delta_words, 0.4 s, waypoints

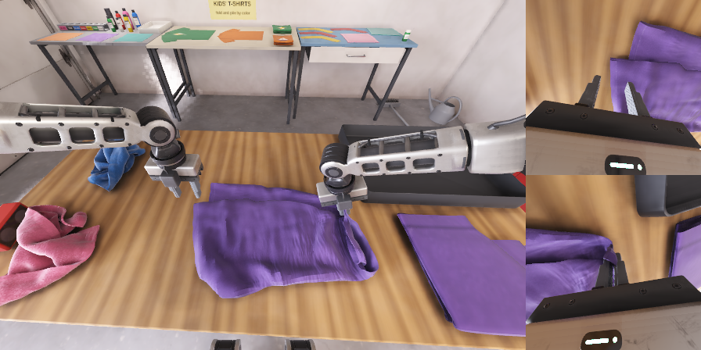R 234 486 301, 37 93 -1, 93 -37 -3, 5. L -203 425 318, 1 100 0, 100 -1 -4, 45. Base. Head 0 48. Camera 520, 0 74 67, 100 0 0

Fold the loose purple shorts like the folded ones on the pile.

R down 1 near 1 tipleft 1 close 1 L left 12 down 4 away 10 tipaway 0 B500500500 E501499
